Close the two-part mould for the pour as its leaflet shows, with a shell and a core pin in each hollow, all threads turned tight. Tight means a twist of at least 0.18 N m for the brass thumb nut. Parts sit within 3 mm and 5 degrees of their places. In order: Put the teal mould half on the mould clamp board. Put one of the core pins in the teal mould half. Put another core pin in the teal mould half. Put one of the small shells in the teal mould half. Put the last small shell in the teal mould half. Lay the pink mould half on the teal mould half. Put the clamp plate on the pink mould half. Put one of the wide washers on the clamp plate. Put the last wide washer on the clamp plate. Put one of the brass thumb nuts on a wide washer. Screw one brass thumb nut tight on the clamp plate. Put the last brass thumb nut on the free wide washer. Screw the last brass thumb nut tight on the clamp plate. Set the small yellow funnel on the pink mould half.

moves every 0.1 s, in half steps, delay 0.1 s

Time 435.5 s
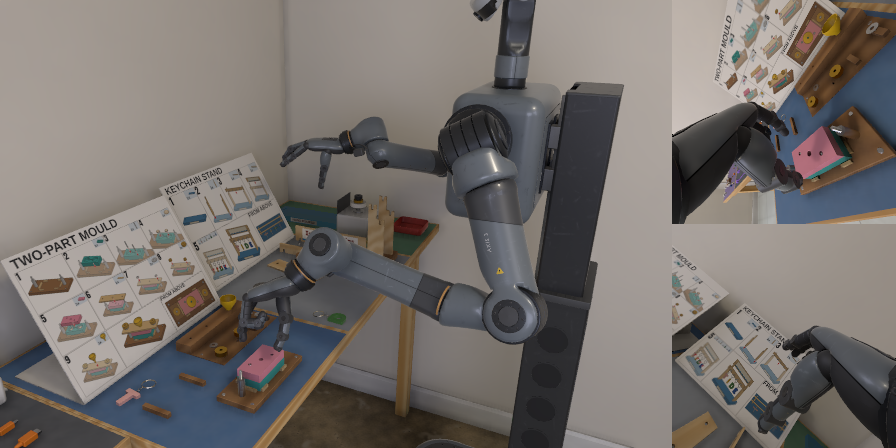C522 R476603616452587511415450519096t517487622i529606623m506607625r482607621e600603636 L461647475483591462596507472039t517491623i527417625m506457575r487460566e571616446

R500502504500504500500
R499502503500502500500
hold
hold
hold
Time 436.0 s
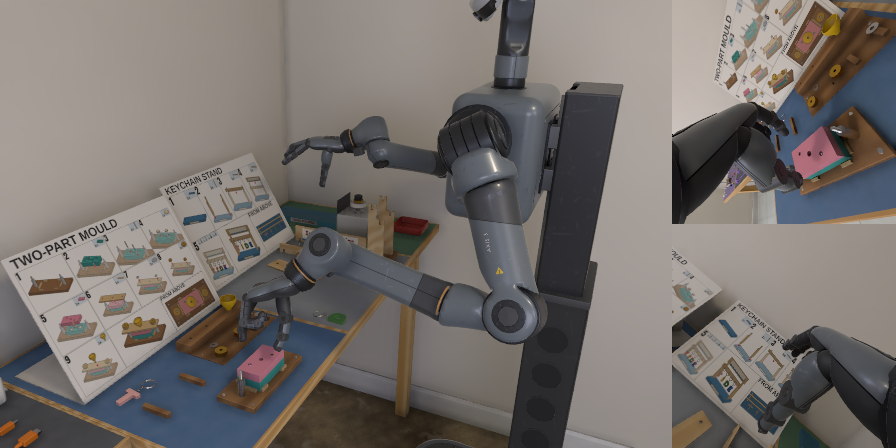C522 R476603616452587512415450520096t517487622i529606623m506607625r482607621e600603636 L461647475483591462596507472039t517491623i527417625m506457575r487460566e571616446

Lt500502501i500496501m500500506
Lt500509501i501488501m500493525
Lt500516500i501485500m500468544
Lt500518498i501486499m500443542
Li501488497m500444523
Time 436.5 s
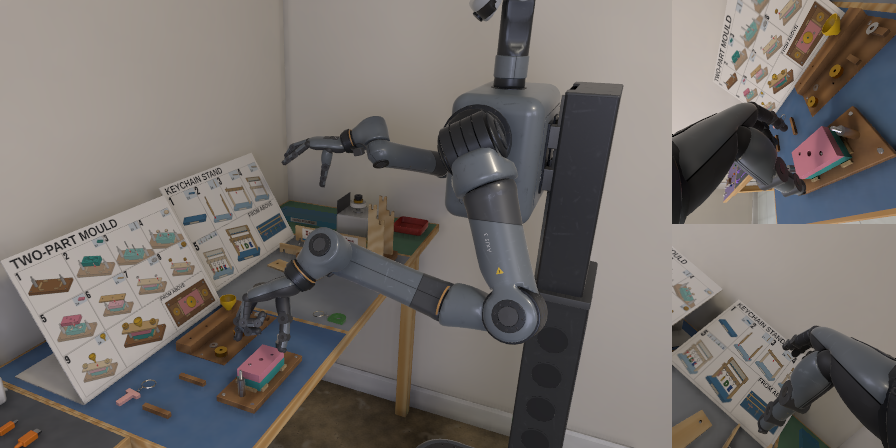C522 R476603616452587512415450520096t517487622i529606623m506607625r482607621e600603636 L461647475483591462596506472075t517507624i528401625m506429619r487460566e571616446

Lt500506498i501493498m500468505
Lm500486499
hold
hold
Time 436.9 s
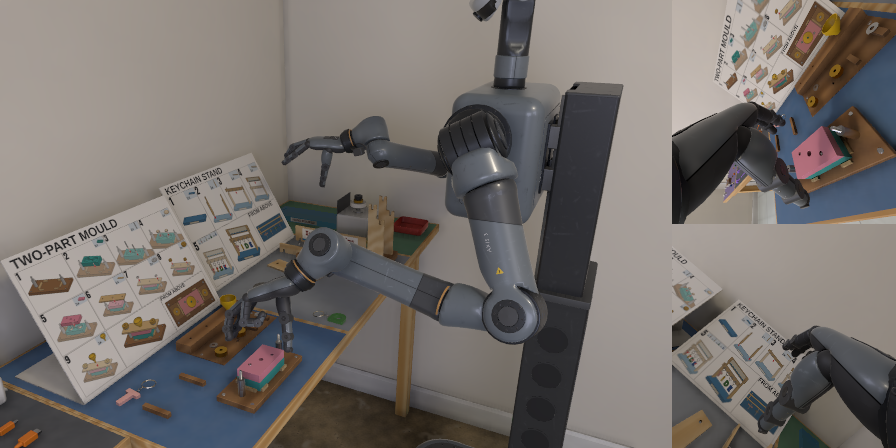C522 R476603616452587512415450520096t517487622i529606623m506607625r482607621e600603636 L461647475483591462596507472096t517512622i529394623m506394625r487460566e571616446

L504504548500522496500t500491502i499507501m500504500
L506506595502544488500t500485502i499513501m500510500
L506506612503552486500t500483501i499515501m500512500
L507506614503552486500t500488500i499512500m500512500
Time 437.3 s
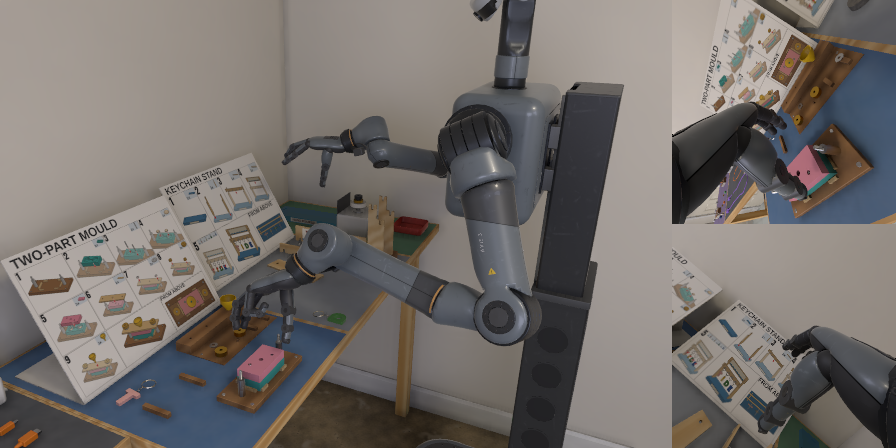C522 R476603616452587512415450520096t517487622i529606623m506607625r482607621e600603636 L462649491480592467586501448078t517499624i528406625m506402624r487460566e564616444

L509506613503552486500t500496500i499506500m500511500
L508506611503552486500t500498500i500504500m500505500
L506506612503552486500i500501500m500501500
L507508614505552485500i500501500m500502500
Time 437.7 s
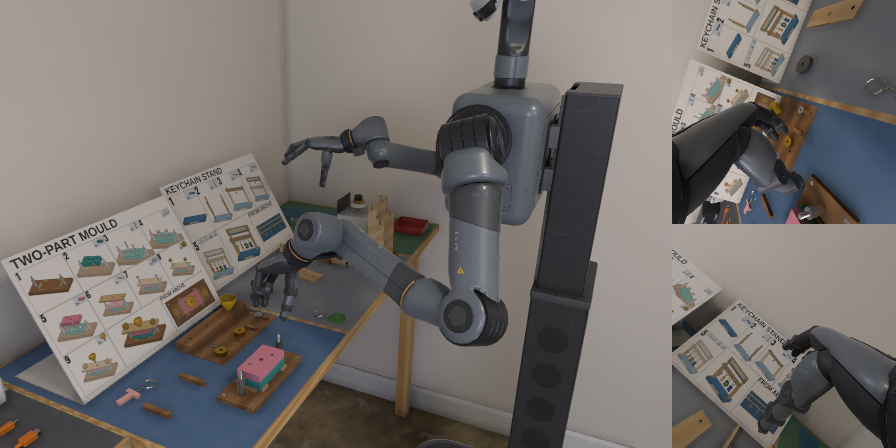C522 R476603616452587512415450520096t517487622i529606623m506607625r482607621e600603636 L464650516478595477559494420065t517494624i527413625m506411624r487460566e548617445

L507508614505552485500
L507506614503552486500
L507506614503552486500
L507506614505552485500
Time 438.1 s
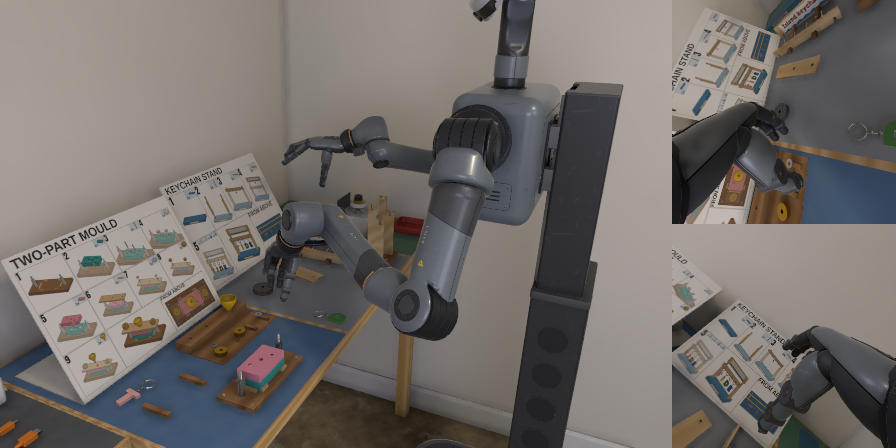C522 R476603616452587512415450520096t517487622i529606623m506607625r482607621e600603636 L466652541482597486523490403064t517493623i527413625m506413624r487460566e529617453

L507506614505552485500
L506506612505552485500
L505506614504552488500
L505506614504552488500e437478605
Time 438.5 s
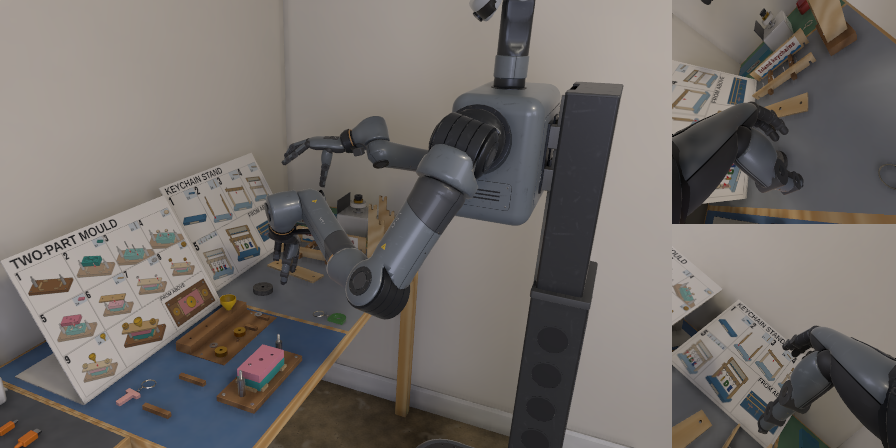C522 R476603616452587512415450520096t517487622i529606623m506607625r482607621e600603636 L467654566488599494483492402064t517493623i527413625m506413624r487460566e512614470

L507506614505552485500e445472615
L509506613503550486500e451462623
L507514603504546488500
L505522587503540490500
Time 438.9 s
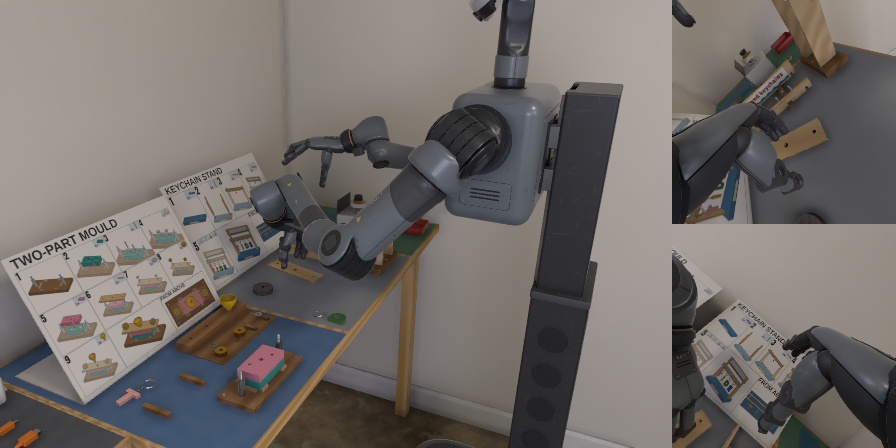C522 R476604616452587512415450520096t517487622i529606623m506607625r482607621e600603636 L469656588496600498450497413064t517493623i527413625m506413624r487460566e503608490

L503532550502524495500
L502536514
L499526498
hold
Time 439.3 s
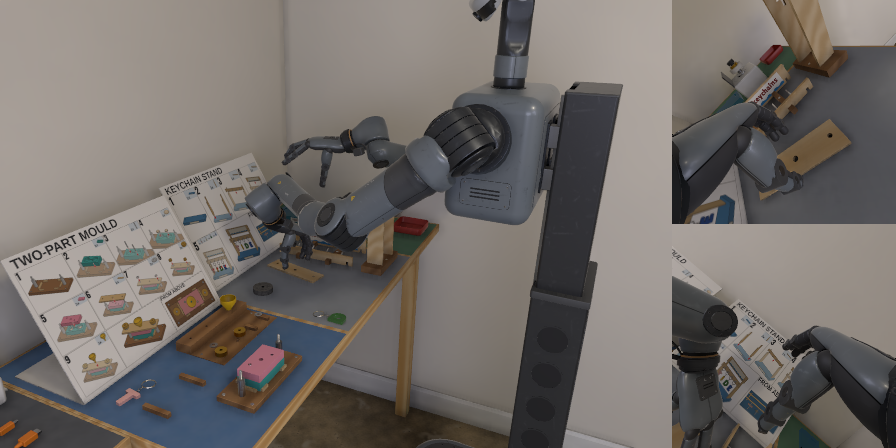C522 R476604617452587512415450520096t517487622i529606623m506607625r482607621e600603636 L470663597500600500438500422064t517493623i527413625m506413624r487460566e501601508

L499502498
hold
hold
hold
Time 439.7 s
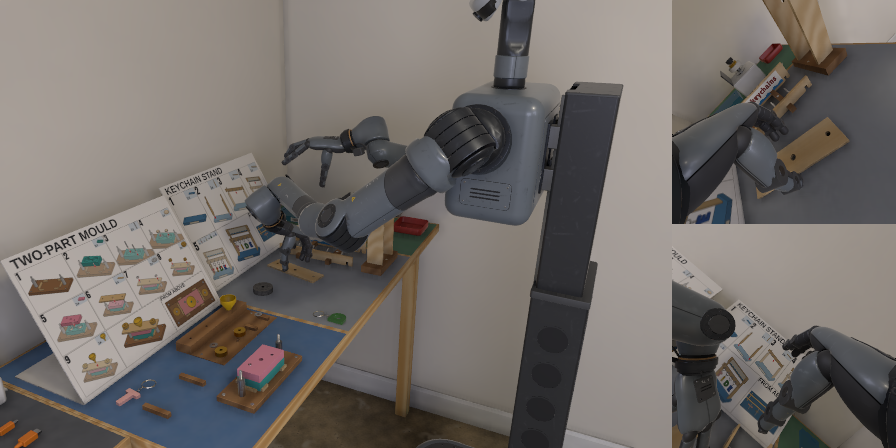C522 R476604616452587512415450520096t517487622i529606623m506607625r482607621e600603636 L470663597500600500438500421064t517493623i527413625m506413624r487460566e501601508

L499502498
L499506498
L500510500
L500510500499500498500
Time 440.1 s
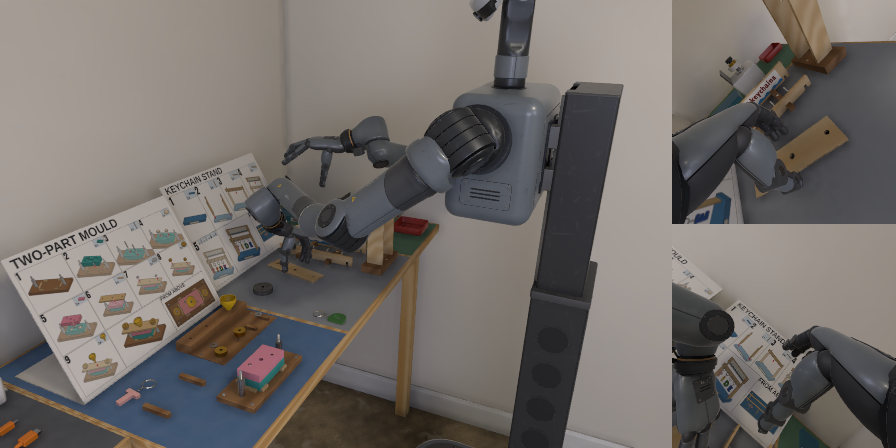C522 R476603616452587512415450520096t517487622i529606623m506607625r482607621e600603636 L470665596500600500438500421064t517493623i527413625m506413624r487460566e501602508

L500510500
L500510500
L500510500
L500506500
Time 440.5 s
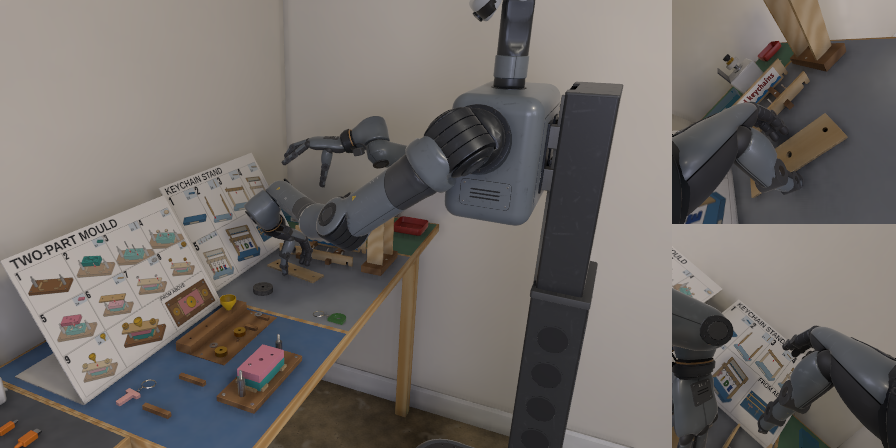C522 R476603616452587512415450520096t517487622i529606623m506607625r482607621e600603636 L469667596501600500438500421064t517493623i527413625m506413624r487460566e501601510

L500502500
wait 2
Lt500498500i500503500m500502500
Lt500495500i499505500m500505500
Lt500495500i499505500m500505500
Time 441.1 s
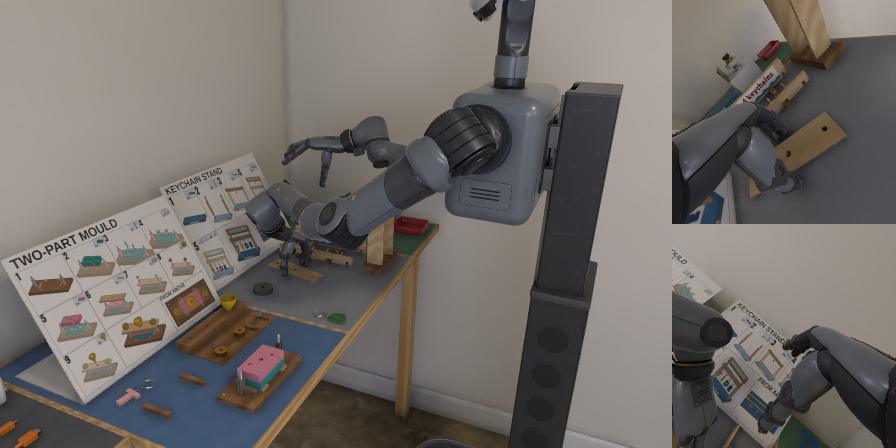C522 R476604616452587512415450520096t517487622i529606623m506607625r482607621e600603636 L469667597501600500438500421060t517492623i527416625m506415625r487460566e501601510

Lt500495500i500505500m500505500
Lt500496500i500505500m500505500
Lt500496500i500505500m500505500
Lt500496500i500505500m500505500
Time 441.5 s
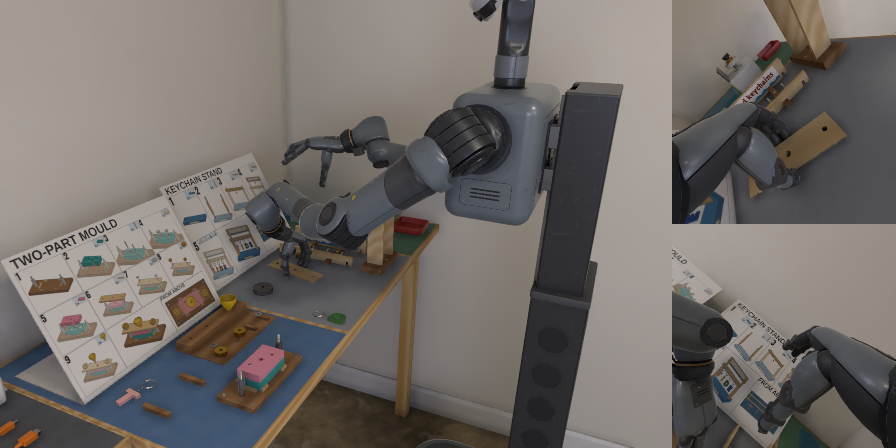C522 R476603616452587512415450520096t517487622i529606623m506607625r482607621e600603636 L469667597501600500438500421048t517486624i526422625m506421625r487460566e501601510

Lt500496500i500505500m500505500
Lt500501500i500501500m500501500
Lt500494500i500502500m500502500
Lt500493499m500502499r500500498
Lt501491499i500503499m500503499r500500497
Li500504499m500504499
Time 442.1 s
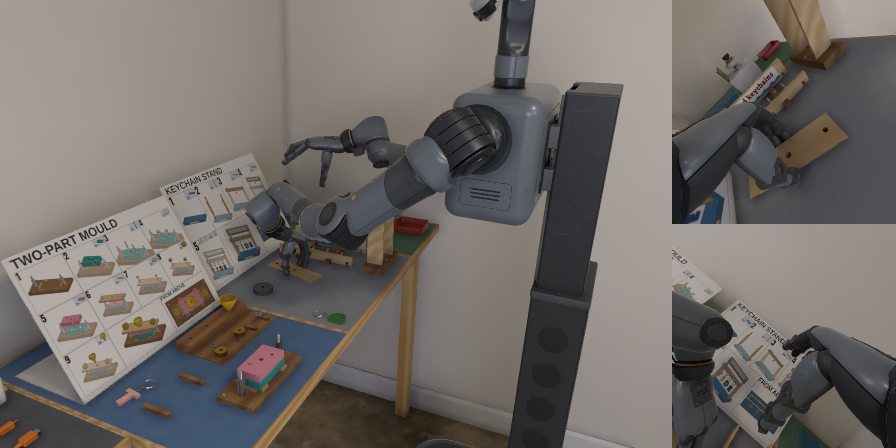C522 R476603616452587512415450520096t517487622i529606623m506607625r482607621e600603636 L469667597501600500438500421044t517484624i526424625m506424625r487460565e501601510

Lr500500498
Li500504500r500499498
R500500500 Lt500495500m500503500
L499494498
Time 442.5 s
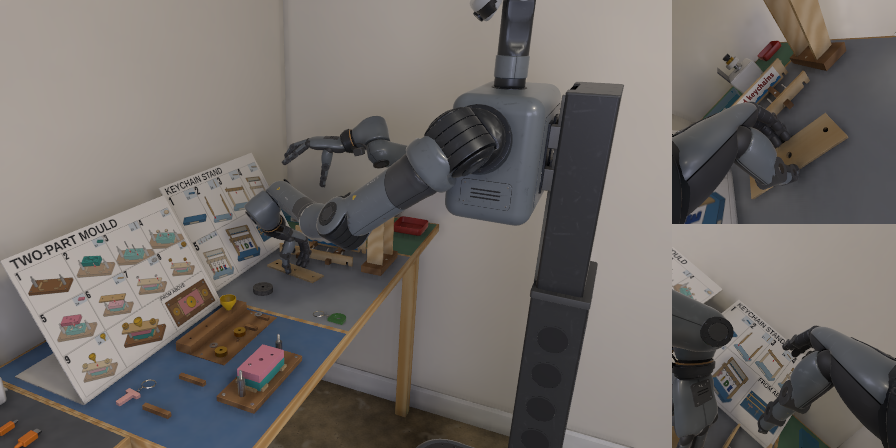C522 R476603616452587512415450520096t517487622i529606623m506607625r482607621e600603636 L469667597501600500438500421037t517480623i526427624m506426624r487459562e501601510

L499482496500498500500t500495500i500503500m500504500
L499468481500490500500t500494499i500504500m500504499r500500499
L497458456500482500500t500493499m500505499
L494466421500468500500i500503500r500500498
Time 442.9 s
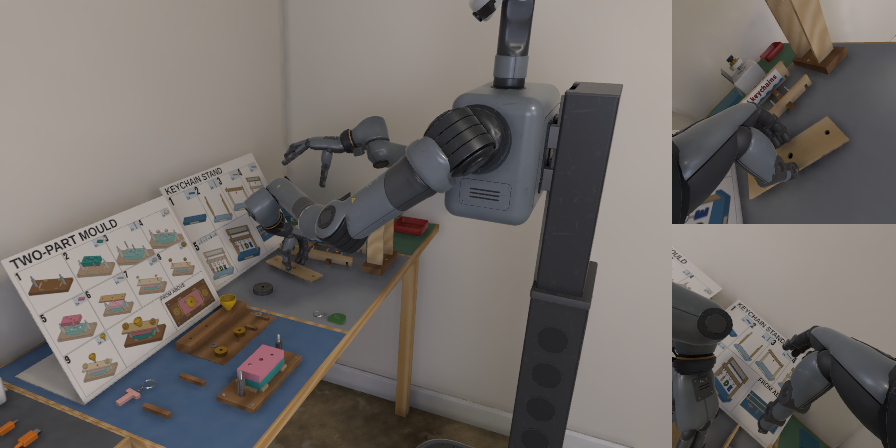C522 R476604617452587512415450520096t517487622i529606623m506607625r482607621e600603636 L469662594500600499442500418032t517478623i526431624m506427625r487459561e501604501

L492478395500456500500t501492498i500502499m500506498
L491486383502450499500t501491498i500502499m500507498r500499498
L491486381502450499500t501490498m500508498r500499498
L491488383499450498500t501489498i500502500
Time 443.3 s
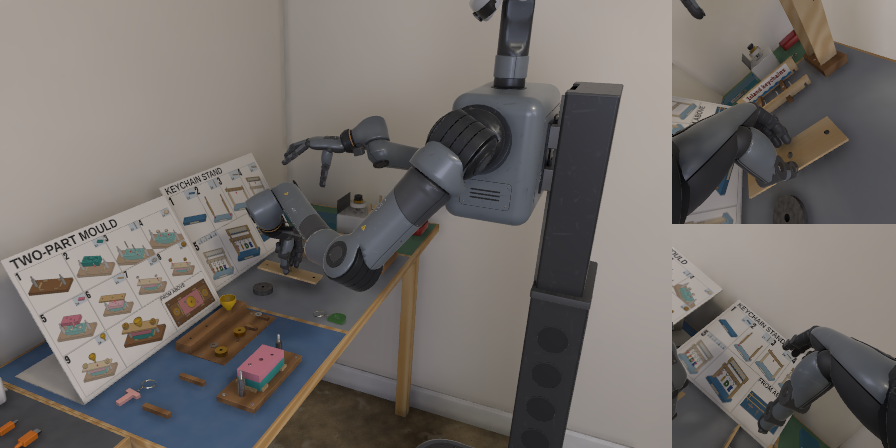C522 R476603616452587512415450520096t517487622i529606623m506607625r482607621e600603636 L467657571500600500472500404030t517477623i525434623m506426625r487458559e510613473

L492488385499450498500t501488497m500509497r500500498
L491486383500452500500
L491486381500452500500e575502420
L491488383498450501500r500499499
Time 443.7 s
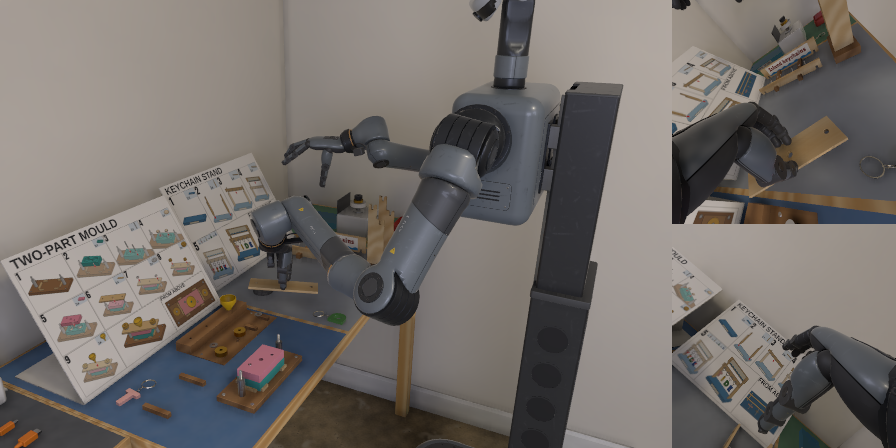C522 R476603616452587512415450520096t517487622i529606623m506607625r482607621e600603636 L465653545500600501510501400029t517476623i525435623m506425625r487458557e526614452

L492488385498450501500
L492486385499452498500
L491486383499452498500
L491488383498450501500e579492470
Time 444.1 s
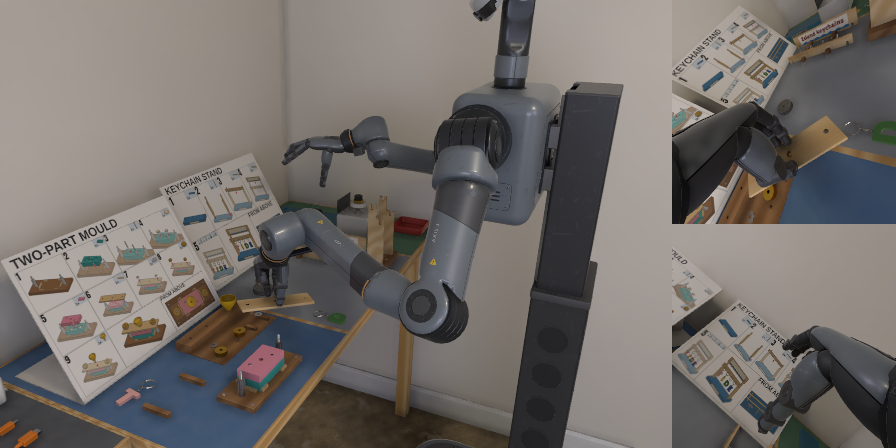C522 R476603616452587512415450520096t517487622i529606623m506607625r482607621e600603636 L464650519501600501546501411029t517475623i525436623m506425625r486457556e543612439

L491488383498450501500e579494481
L491488383500452500500
L493488386500452500500
L494490399497456499500
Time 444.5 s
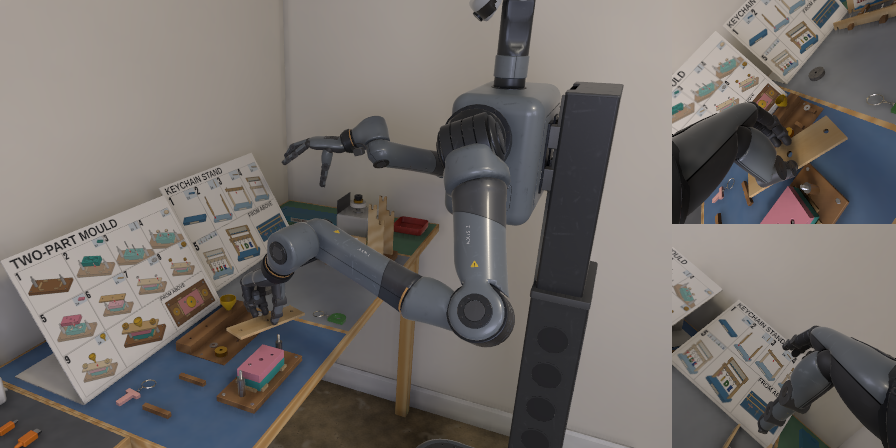C522 R476603616452587512415450520096t517487622i529606623m506607625r482607621e600603636 L461647493500600501576501435029t517475623i525436623m506425625r486457556e559610435

L494492416497464499500
L496500443500476500500
L497508467500486500500
L498512486
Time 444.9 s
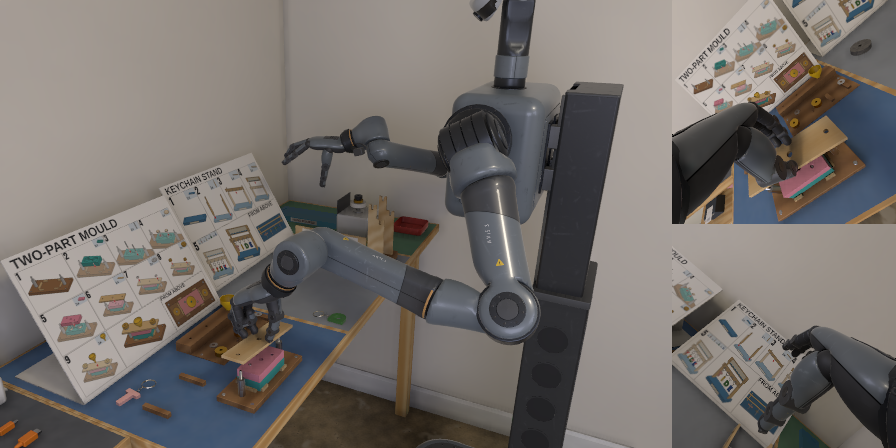C522 R476603616452587512415450520096t517487622i529606623m506607625r482607621e600603636 L460646477500600501589501455029t517475623i525436623m506425625r486457556e565610436

L499512498
L499508503498500501500
hold
L500500500
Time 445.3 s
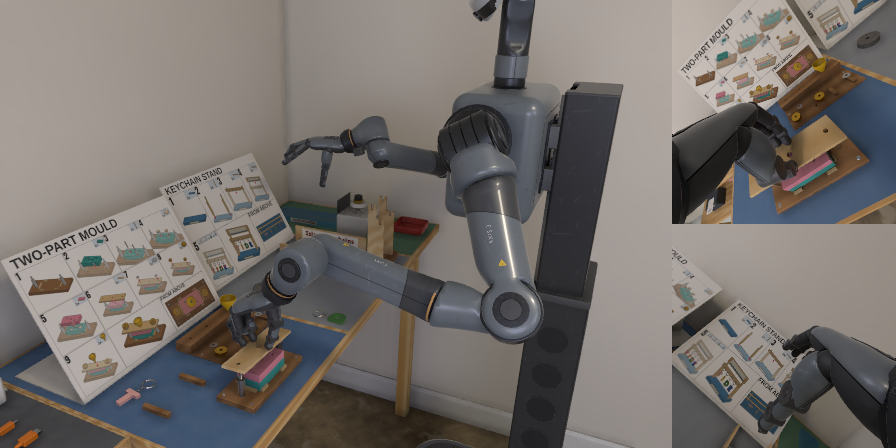C522 R476603616452587512415450520096t517487622i529606623m506607625r482607621e600603636 L460648476500600501590500456029t517475623i525436623m506425625r486457556e566610436

hold
hold
L504500499503500503500
L507502497505500507500
L507504497506498509500
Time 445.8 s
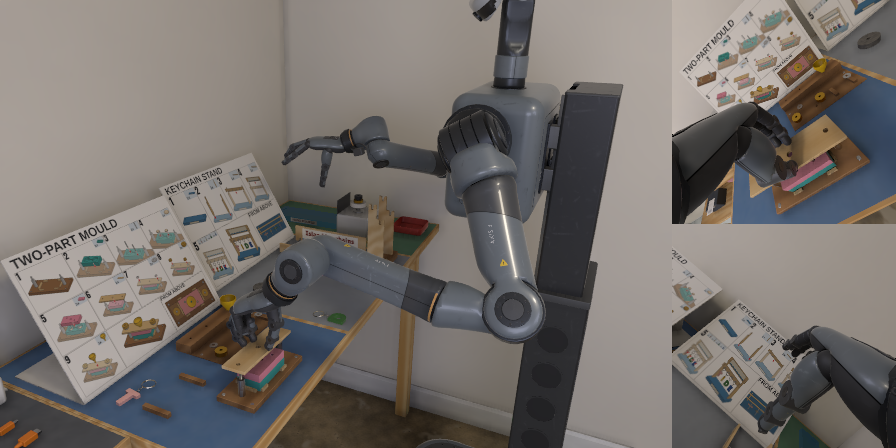C522 R476603616452587512415450520096t517487622i529606623m506607625r482607621e600603636 L461649476498600502590503456029t517475623i525436623m506425625r486457556e568610437

L508504499506498509500
L506506500
L502510499
L500512500
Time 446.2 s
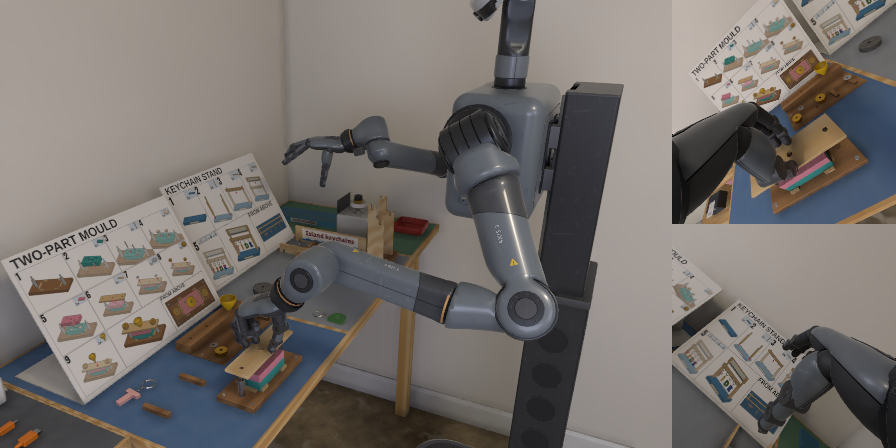C522 R476603616452587512415450520096t517487622i529606623m506607625r482607621e600603636 L462650476494600505590508457018t518468621i525436623m506432623r486457556e572610438

L500512500t500493499i500504499m500507499
L500510500
L500506500t499506503i500501501m500500502r500503510
L502504499t499506504m500500503
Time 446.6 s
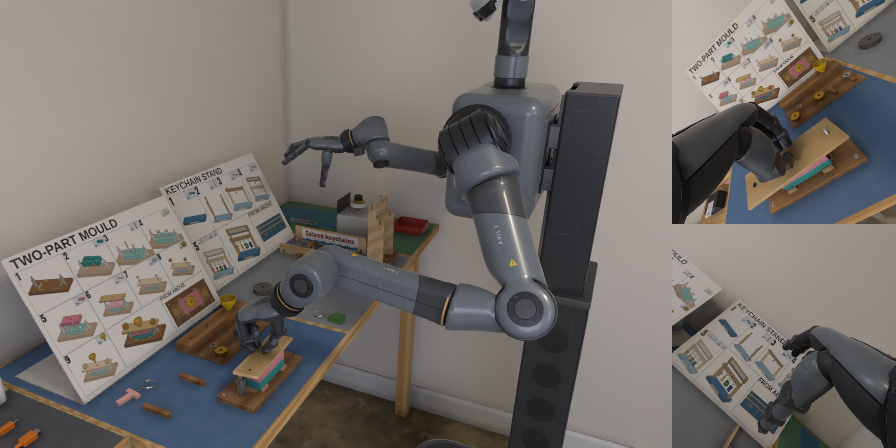C522 R476603616452587512415450520096t517487622i529606623m506607625r482607621e600603636 L462652476493600505590508457008t518463621i525439623m506439622r487458558e572610438

Lt499504503i500500502m500500503
L500500500500500500500t499500502i500503501m500501502
Lt499497501i500504500m500503501
Lt500496500i499506499m500504500
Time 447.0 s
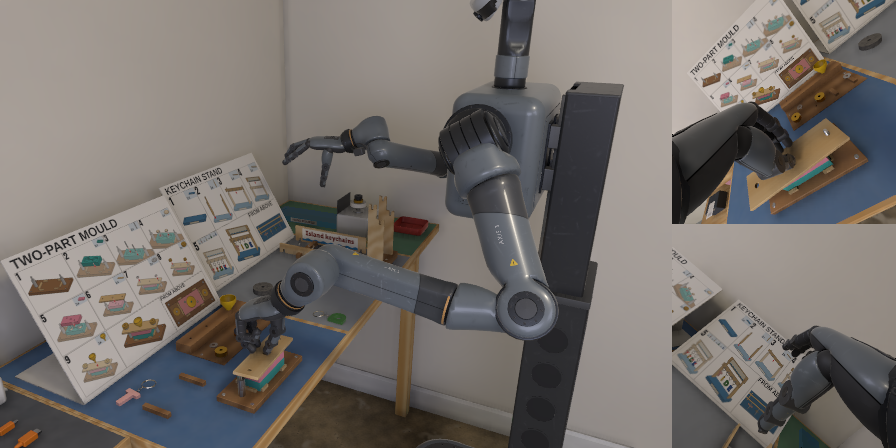C522 R477603616452587512415450520096t517487622i529606623m506607625r482607621e600603636 L462651476493600505590509457010t517466624i525439625m506440624r487460566e572610438

L499504498t500494500i499506500m500505500
Lt500494500m500505500
Lt500497500m500502500
L501502497t500509499i501492499m500492500
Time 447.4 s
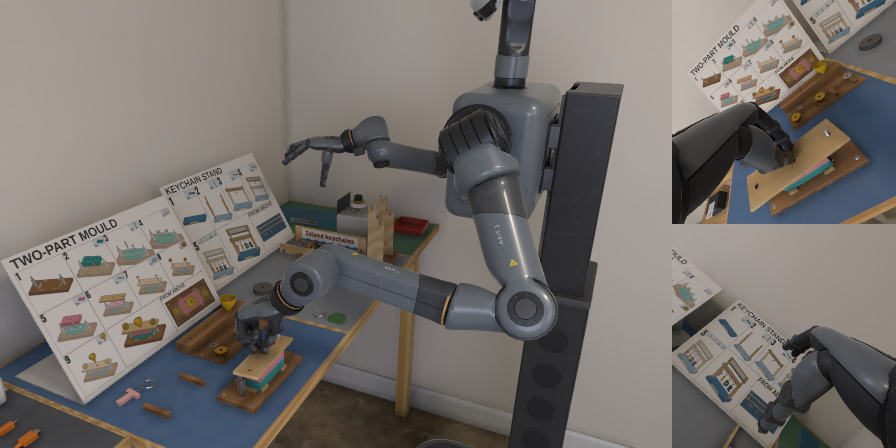C522 R477603616452587512415450520096t517487622i529606623m506607625r482607621e600603636 L461651476493600505590509457000t517460624i524445625m506446624r487460566e572610438

L502496499t500519499i501485500m500483500
L500492500t500526498i502482500m500478500
L500492500498498501500t500521499i502482500m500479500
L503494501496496500500t500517500i502483500m500483500
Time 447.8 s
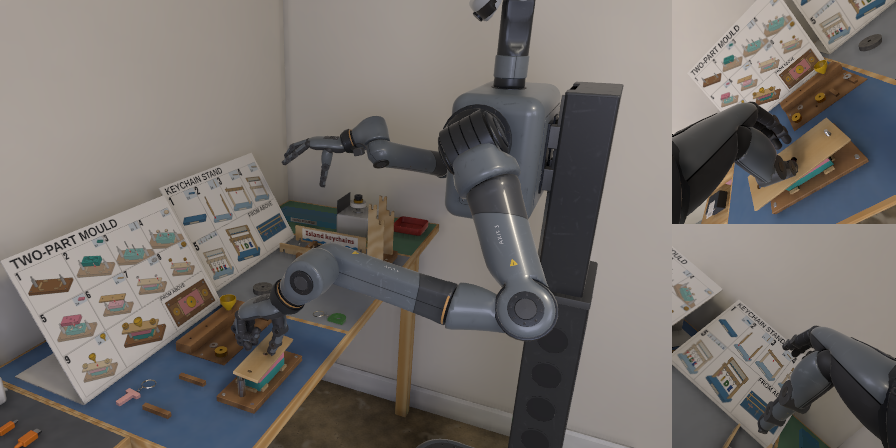C522 R476603616452587512415450520096t517487622i529606623m506607625r482607621e600603636 L462650476493600504590508458041t517483622i526427625m506424624r487460566e572610438

L503496501496496500500i501486500
L503498501496496500500t500506501i501492500
L503500501496496500500
L503500501496496500500
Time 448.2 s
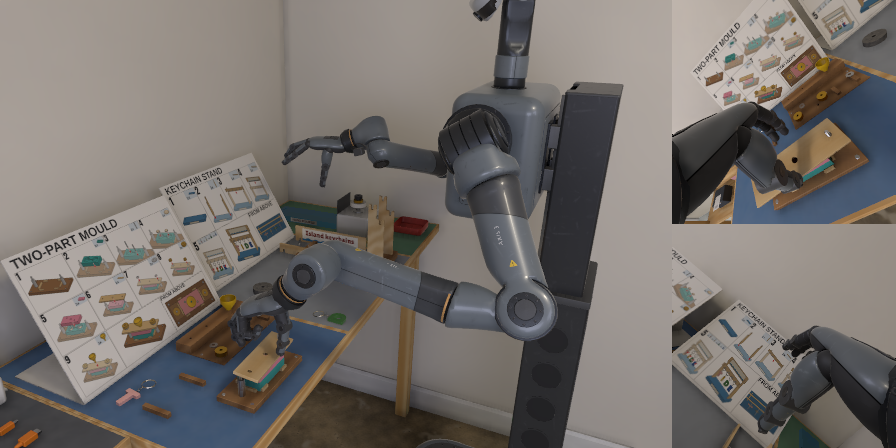C522 R476603616452587512415450520096t517487622i529606623m506607625r482607621e600603636 L462650476493600501592506460063t517493623i527414625m506414624r487460566e572611439

L503500501496494500500
L503502501496494500500
L503502501494496500500
L503500501494496500500
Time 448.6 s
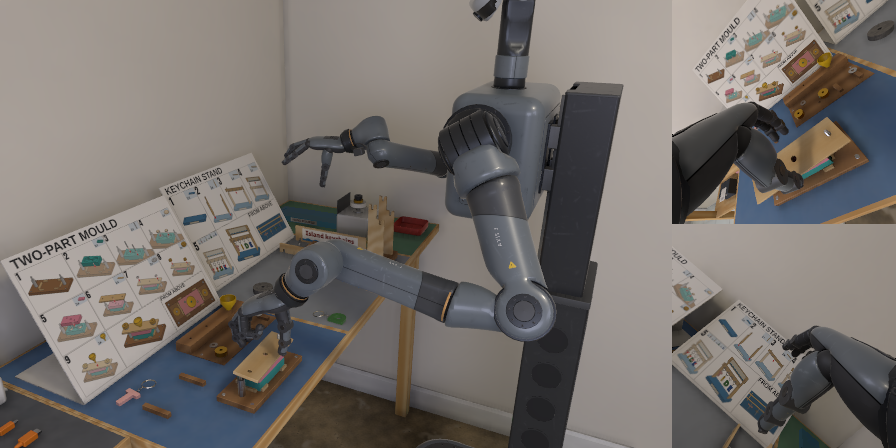C522 R476603616452587512415450520096t517487622i529606623m506607625r482607621e600603636 L463650476493600496593505464063t517493624i527414625m506414624r487460566e573612441

L502500499496496500500
L502500499496496500500
L503502501496494500500
L501500504496494500500
